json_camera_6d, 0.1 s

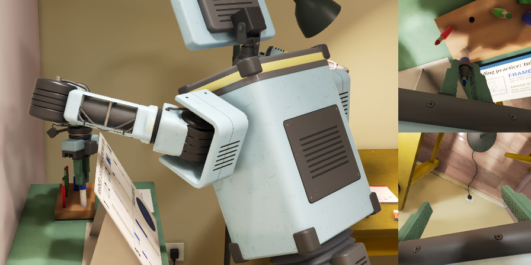R 148 -57 2261, -2 96 28, -66 20 -72, 110. L -331 132 1812, 1 98 19, 44 -17 88, 18. Base. Camera 762, 3 -96 -29
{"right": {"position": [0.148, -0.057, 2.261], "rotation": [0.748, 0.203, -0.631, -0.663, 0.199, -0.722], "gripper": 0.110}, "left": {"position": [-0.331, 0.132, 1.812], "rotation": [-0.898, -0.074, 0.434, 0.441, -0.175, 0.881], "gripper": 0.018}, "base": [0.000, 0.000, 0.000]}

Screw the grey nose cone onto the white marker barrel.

{"right": {"position": [0.146, -0.057, 2.262], "rotation": [0.749, 0.202, -0.631, -0.663, 0.200, -0.722], "gripper": 0.110}, "left": {"position": [-0.332, 0.141, 1.818], "rotation": [-0.701, -0.141, 0.699, 0.713, -0.153, 0.684], "gripper": 0.000}, "base": [0.000, 0.000, 0.000]}
